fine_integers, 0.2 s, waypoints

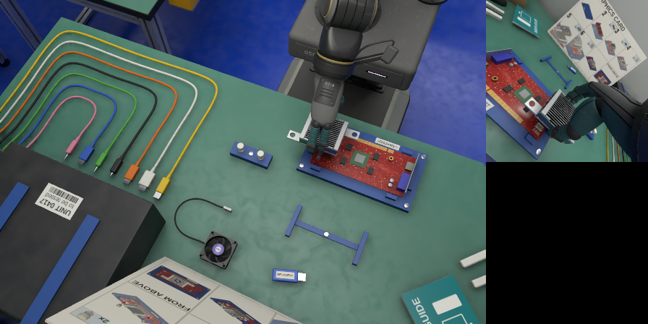R 442 75 65, 0 -1 -100, 100 2 0, 53, tips 13 7 104, 19 72 105, 5 72 105. Base. Camera 845 165 801, -36 -24 -90, -41 91 -8
44248,7523,6525,21928,22462,-108,5262,1293,706,10445,1922,7242,10520,492,7213,10531,0,0,0

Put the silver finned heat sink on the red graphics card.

44472,13050,6207,22251,22135,66,3769,1363,2749,10172,1918,6434,10498,511,6070,10338,1,-2,0
